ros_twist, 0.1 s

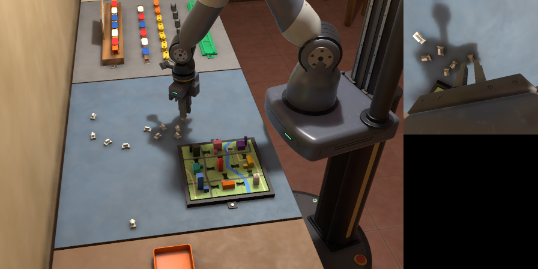R 390 -177 893, 0 1 -100, -74 -67 0, 18. Base. Camera 753 916 1768, -27 -71 -64, -93 36 -1

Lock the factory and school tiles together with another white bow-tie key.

twist: {linear: {x: 0.006, y: -0.010, z: -0.058}, angular: {x: 0.01, y: -0.03, z: -0.03}}
gripper: {position: 0.018}
cmd_vel: {linear: {x: 0.000, y: 0.000}, angular: {z: 0.00}}
